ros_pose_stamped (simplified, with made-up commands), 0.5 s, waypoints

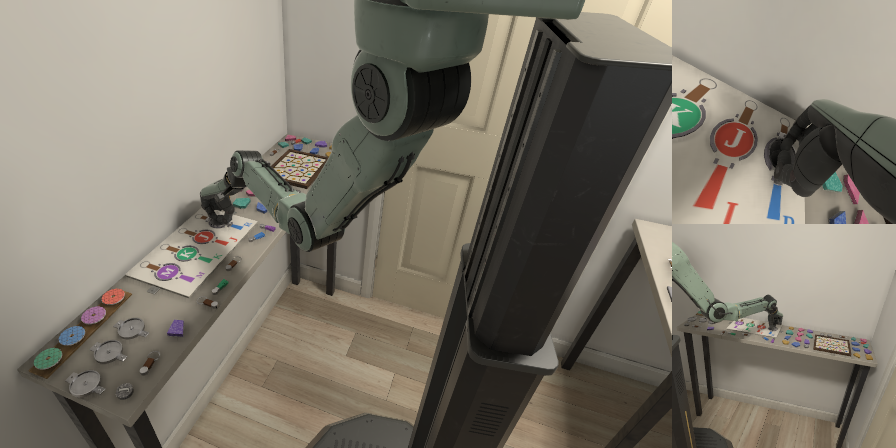R 593 -426 12, 1 0 -100, 92 -40 1, 0, tips 22 46 129, 25 64 131, 8 54 76, -14 52 68. Base. Camera 79 523 787, 13 -79 -60, -98 -18 3
pose: {position: {x: 0.5930, y: -0.4258, z: 0.0122}, orientation: {x: 0.836, y: 0.549, z: 0.004, w: 0.004}}
gripper: {position: 0.0000}
thumb: {thumb_x: 0.0220, thumb_y: 0.0461, thumb_z: 0.1290}
index: {index_x: 0.0249, index_y: 0.0642, index_z: 0.1310}
middle: {middle_x: 0.0082, middle_y: 0.0538, middle_z: 0.0757}
ring: {ring_x: -0.0138, ring_y: 0.0518, ring_z: 0.0677}
base: {forward: 0.0000, left: 0.0000, turn_left: 0.000}

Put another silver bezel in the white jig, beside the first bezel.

pose: {position: {x: 0.5935, y: -0.4249, z: 0.0121}, orientation: {x: 0.836, y: 0.549, z: 0.004, w: 0.004}}
gripper: {position: 0.0038}
thumb: {thumb_x: 0.0220, thumb_y: 0.0396, thumb_z: 0.1289}
index: {index_x: 0.0240, index_y: 0.0723, index_z: 0.1310}
middle: {middle_x: 0.0082, middle_y: 0.0531, middle_z: 0.0831}
ring: {ring_x: -0.0137, ring_y: 0.0506, ring_z: 0.0740}
